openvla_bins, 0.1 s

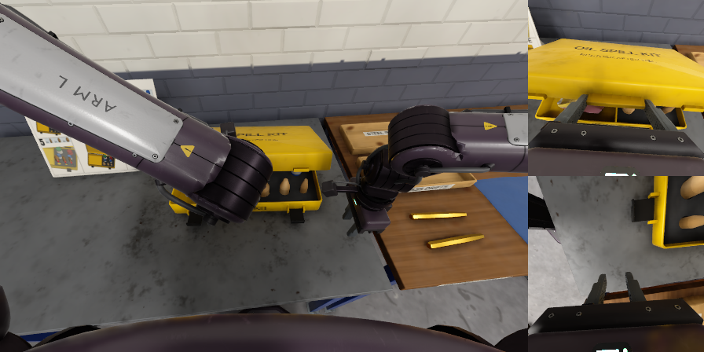R 212 119 503, 0 62 78, -1 -78 62, 34. L -54 -15 504, -2 -16 99, 100 -2 1, 100. Base. Head 0 52. Camera 580, 0 -62 -78

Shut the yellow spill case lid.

128 128 128 128 128 128 78 128 135 132 127 128 129 226 128 128 128 128 128
